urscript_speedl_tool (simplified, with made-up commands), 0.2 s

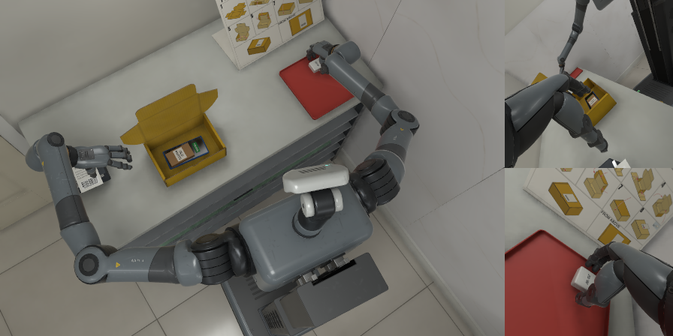R 305 1542 968, 0 100 0, -51 0 86, 57, tips 17 10 124, 27 84 125, 6 84 125, -16 84 121. L -384 1368 472, 20 98 6, -94 21 -27, 96, tips 17 13 122, 29 -102 125, 6 -107 125, -18 -107 121. Base. Camera 1572, 3 94 33, 100 -4 0

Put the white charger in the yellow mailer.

right: speedl(in_tool([-0.001, 0.000, 0.026, 0.00, 0.00, 0.00]), a=5)
right: rq_move(103)
right: set_thumb([0.000, 0.000, 0.000])
right: set_index([0.000, 0.000, 0.000])
right: set_middle([0.000, 0.000, 0.000])
right: set_ring([0.000, 0.000, 0.000])
left: speedl(in_tool([0.000, 0.000, 0.000, 0.00, 0.00, 0.00]), a=5)
left: rq_move(1)
left: set_thumb([0.000, 0.000, 0.000])
left: set_index([0.000, 0.000, 0.000])
left: set_middle([0.000, 0.000, 0.000])
left: set_ring([0.000, 0.000, 0.000])
set_base([0.000, 0.000, 0.00])
